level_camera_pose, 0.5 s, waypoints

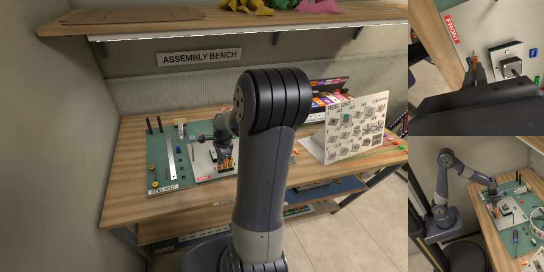R 73 606 461, 0 100 0, -25 0 97, 6. Base. Camera 688, 0 70 72, 100 0 0
R518652365500600500475500597006 B500500500

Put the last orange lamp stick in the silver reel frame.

R518653365500600500475500597000
